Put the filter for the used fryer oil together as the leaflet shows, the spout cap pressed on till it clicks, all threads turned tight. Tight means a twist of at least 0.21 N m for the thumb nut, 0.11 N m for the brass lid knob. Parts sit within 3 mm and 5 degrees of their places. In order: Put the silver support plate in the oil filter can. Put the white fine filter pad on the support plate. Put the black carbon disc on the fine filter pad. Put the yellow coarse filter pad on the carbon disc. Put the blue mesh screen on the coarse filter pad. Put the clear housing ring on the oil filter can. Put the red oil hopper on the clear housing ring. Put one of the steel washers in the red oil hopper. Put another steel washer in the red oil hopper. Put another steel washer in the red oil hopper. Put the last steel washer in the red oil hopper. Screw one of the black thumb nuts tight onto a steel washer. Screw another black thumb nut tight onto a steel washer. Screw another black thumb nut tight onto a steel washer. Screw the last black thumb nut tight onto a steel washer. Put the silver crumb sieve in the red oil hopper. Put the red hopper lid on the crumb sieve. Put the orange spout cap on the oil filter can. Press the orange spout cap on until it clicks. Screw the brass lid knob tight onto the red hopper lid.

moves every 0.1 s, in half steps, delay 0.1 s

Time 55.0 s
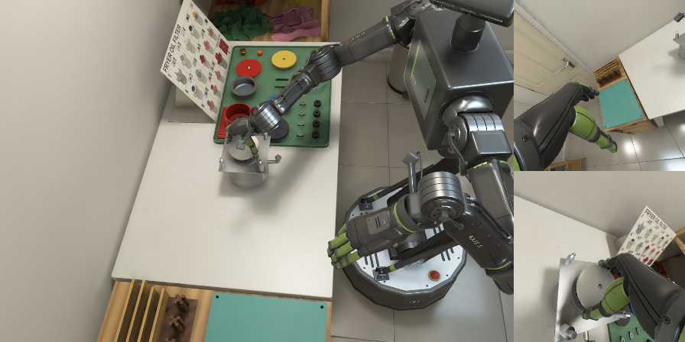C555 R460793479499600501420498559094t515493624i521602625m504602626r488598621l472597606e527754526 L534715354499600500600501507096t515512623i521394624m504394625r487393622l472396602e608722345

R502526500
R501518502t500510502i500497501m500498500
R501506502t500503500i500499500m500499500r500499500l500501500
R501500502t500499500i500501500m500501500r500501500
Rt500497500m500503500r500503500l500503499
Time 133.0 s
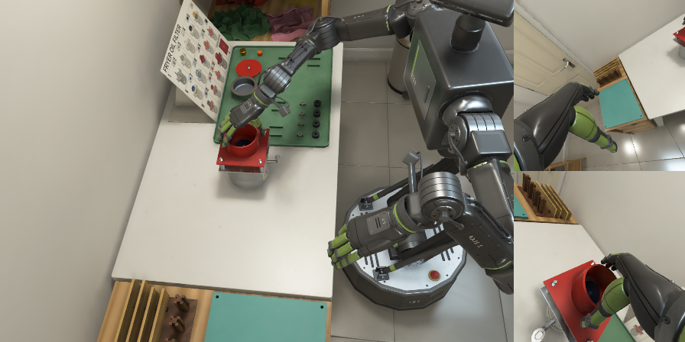C555 R462782479485599492409483461096t515482620i521612621m504612622r487612618l472610599e530751559 L534715354499600500600501507096t515512623i521394624m504394625r487393622l472396602e608722345

R501484502
R501468502
R501454502
R503450503
R501454502
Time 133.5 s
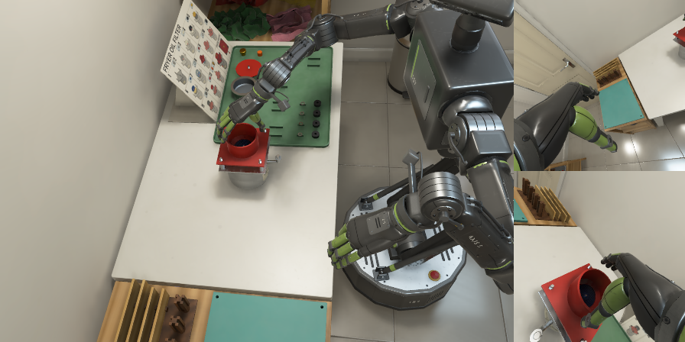C555 R462775479485599492409483461096t515482620i521612621m504612622r487612618l472610599e529748559 L534715354499600500600501507096t515512623i521394624m504394625r487393622l472396602e608722345

R501468502
R502482500
hold
hold
hold
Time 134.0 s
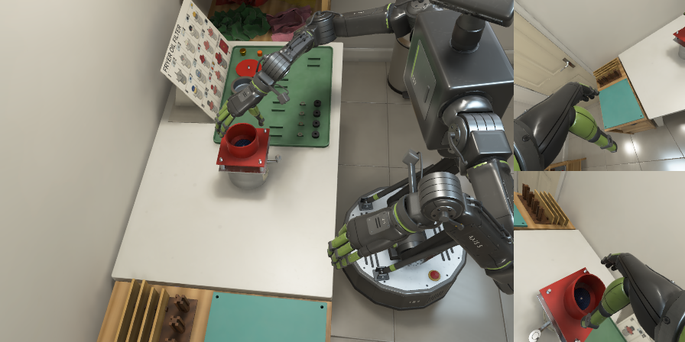C555 R462769479485599492409483461096t515482620i521612621m504612622r487612618l472610599e527745559 L534715354499600500600501507096t515512623i521394624m504394625r487393622l472396602e608722345

Ri499500500m500499500
Rt500501501i498498501m500485501r500492502
Rt500503502i496496502m500455491r500460499l501479508
Rt500505503i495495502m502440468r502433474l505444501
Ri496496502m503451455r502442453l507432473
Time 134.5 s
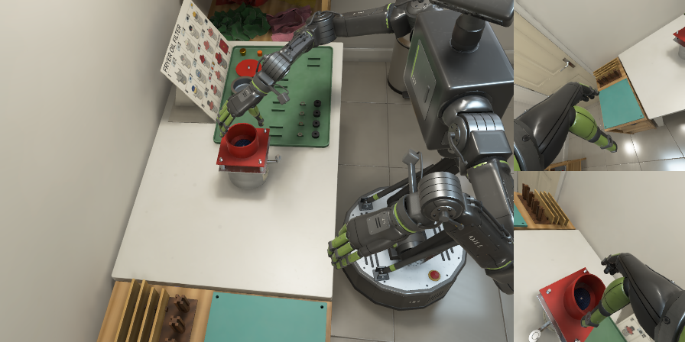C555 R462769479485599492409483461096t515484621i518609622m503581619r487586620l473597605e527745559 L534715354499600500600501507096t515512623i521394624m504394625r487393622l472396602e608722345

Rm503476463r502469452l505454456
Rr501493472l503484461
Rm500498494l500499482
Rm500499498r501501497
R506492508500498500500t500516502i500488502r500500498l500500498
